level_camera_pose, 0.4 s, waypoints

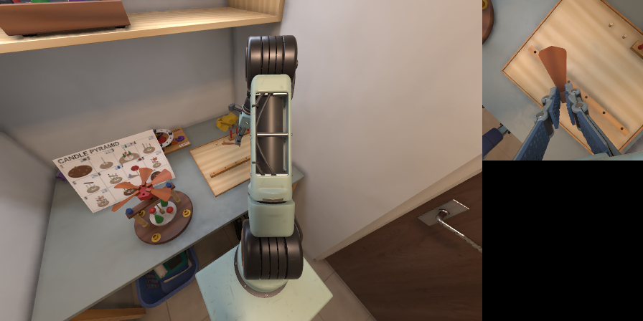R -17 565 649, -29 96 2, 4 -1 100, 11. Base. Camera 789, 0 74 67, 100 0 0
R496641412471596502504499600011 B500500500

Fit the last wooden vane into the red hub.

R475630394473595488459500591008
